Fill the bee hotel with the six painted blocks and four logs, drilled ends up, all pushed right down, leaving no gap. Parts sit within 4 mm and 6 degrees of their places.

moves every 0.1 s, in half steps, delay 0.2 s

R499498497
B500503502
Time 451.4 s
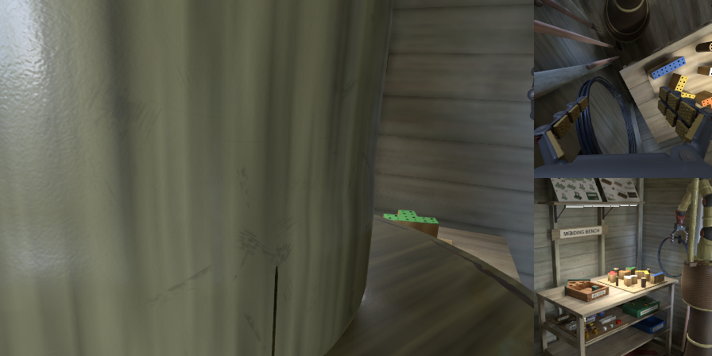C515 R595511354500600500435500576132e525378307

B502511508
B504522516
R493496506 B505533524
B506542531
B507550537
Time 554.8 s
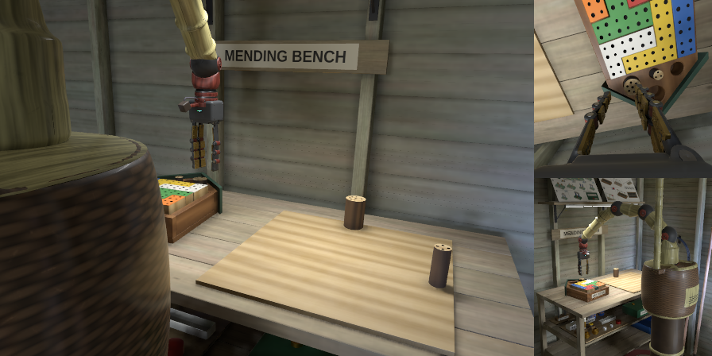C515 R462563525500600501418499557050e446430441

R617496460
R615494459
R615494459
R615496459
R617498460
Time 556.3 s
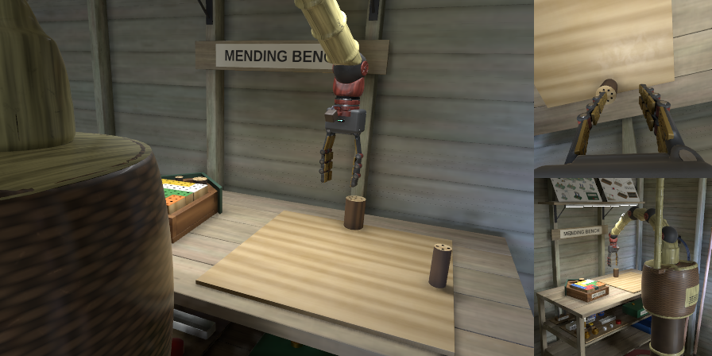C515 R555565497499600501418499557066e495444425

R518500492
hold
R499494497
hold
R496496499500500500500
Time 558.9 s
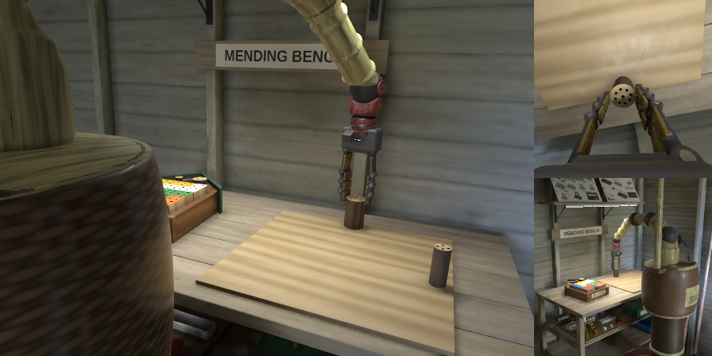C515 R561576495500600501418500557050e500454425

hold
hold
hold
R494494498
R492494499
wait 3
R499482497
R499464497
R498430499
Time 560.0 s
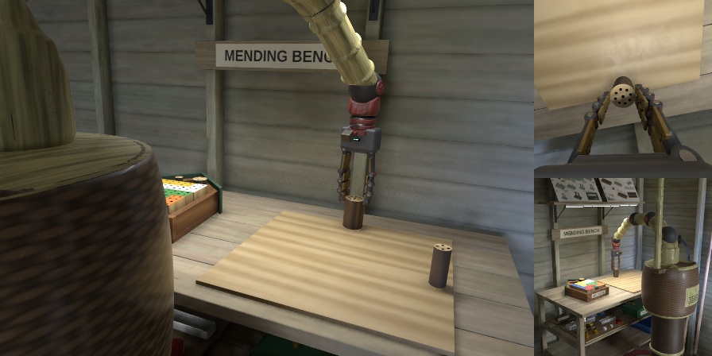C515 R561575495500600501418500557050e499453425

R494406498
R493392502
R486398503
R463424514
R437454526
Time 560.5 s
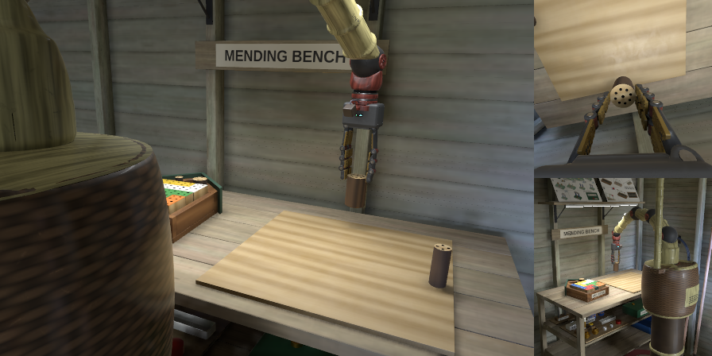C515 R560555495501600501418500557050e496437423

R409482539
R391490547
R380496547
R380496547
R382496548
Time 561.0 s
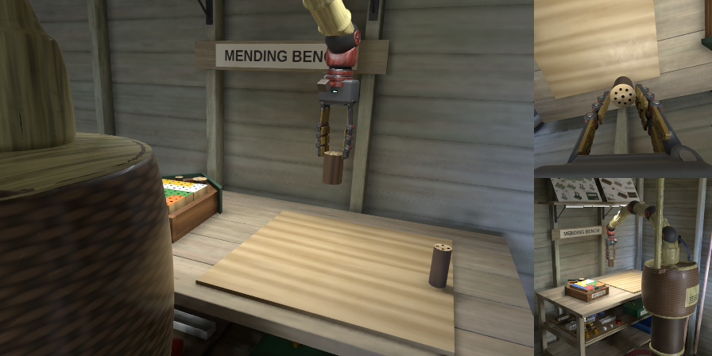C515 R539547504501600501418500557050e483428427

R384498549499500502500
R386498550
R384498549
R384496549500500500500
R385496547
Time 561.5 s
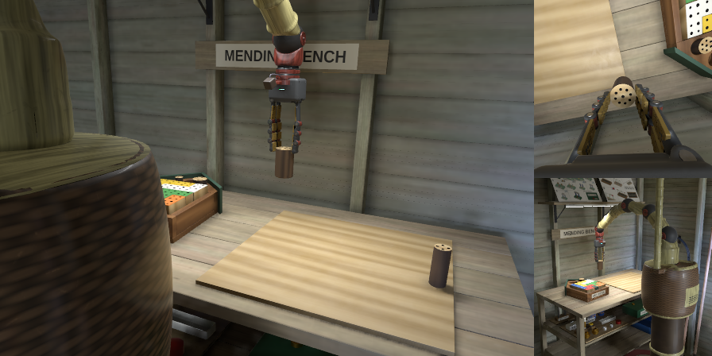C515 R507547518501600500418500557050e467426434

R385496547
R387498548
R387496548
R387498548499500502500
R387498548
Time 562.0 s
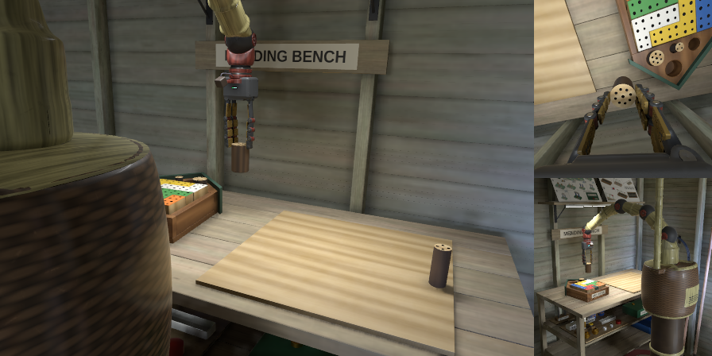C515 R475548532501600500418501557050e450429442

R391496547
R405498538
R426504528
R456512516
R482516504
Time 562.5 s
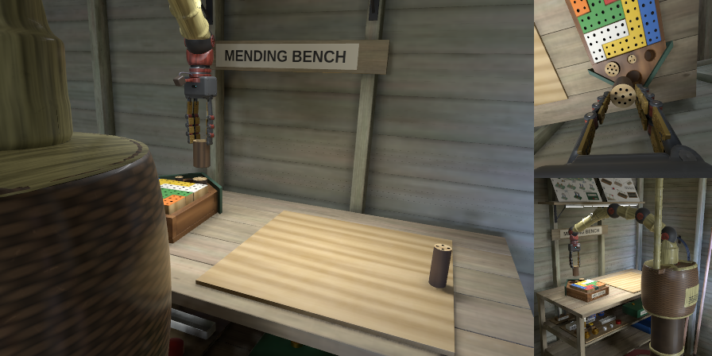C515 R446548544501600499418501557050e436437448

R498508499
R501500496
hold
hold
hold
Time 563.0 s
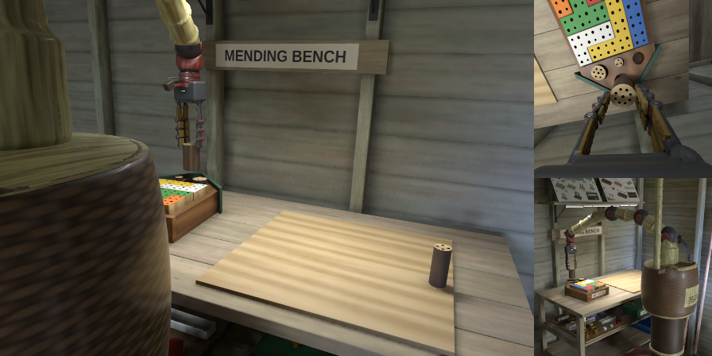C515 R442552546500600499418501557050e435439449

hold
R504496495
R507496494
hold
hold
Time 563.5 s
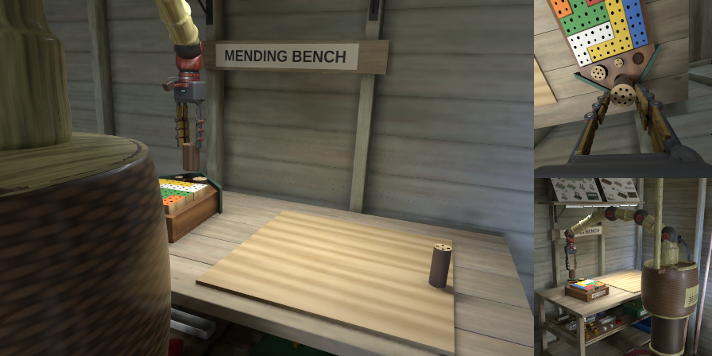C515 R442552546500600499418501557050e435439449

hold
R499502497
R499512497503500499500
R501524496
R501532496
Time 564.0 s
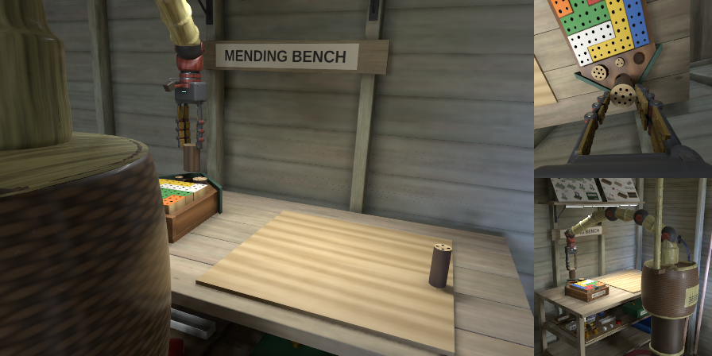C515 R443553546501600500418501557050e435440449

R501530496
R501524496
R501518496
R500520494
R500526496
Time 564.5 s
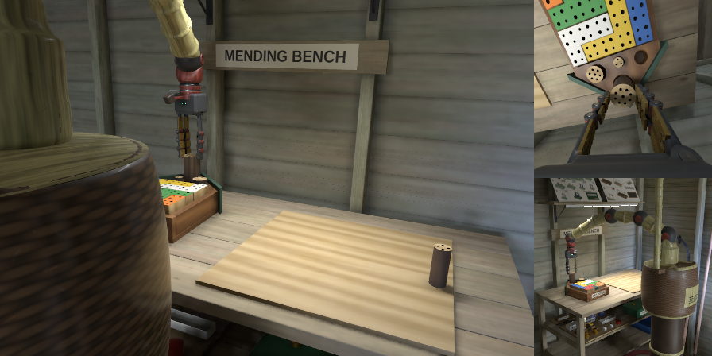C515 R443562546501600500418501557050e435445451

R500534496
R501540496
R501538496
R501528496
R501514496
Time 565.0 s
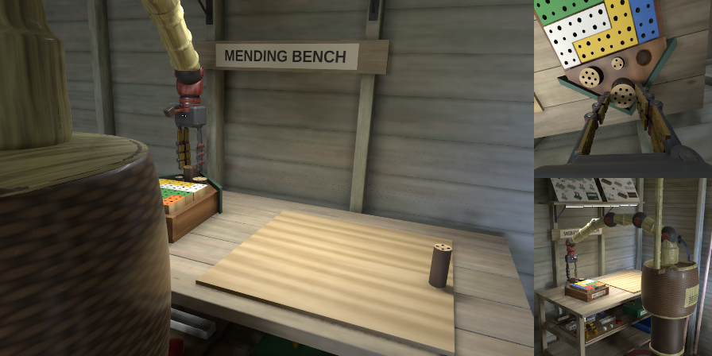C515 R443572546501600500418501557050e435453453

R501502496
hold
hold
R500498494500500500510
hold
